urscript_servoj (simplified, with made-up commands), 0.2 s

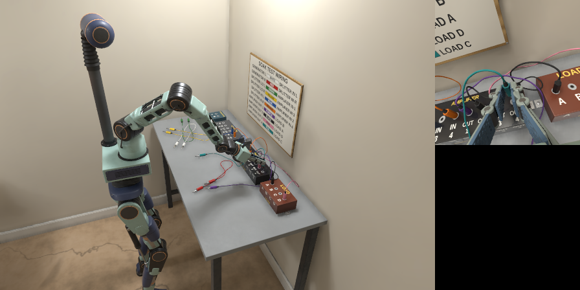R joints 46 50 31 113 -17 -27 -19, 671 -138 134, 82 5 -58, 5 -100 -2, 14. Torso joints 441. Base. Camera 41 -1360 1098, 25 80 -54, 95 -30 0
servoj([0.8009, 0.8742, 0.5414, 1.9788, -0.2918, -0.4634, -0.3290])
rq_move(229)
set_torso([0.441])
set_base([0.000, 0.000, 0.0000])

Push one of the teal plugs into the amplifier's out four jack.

servoj([0.7953, 0.8834, 0.5359, 1.9786, -0.2906, -0.4724, -0.3324])
rq_move(255)
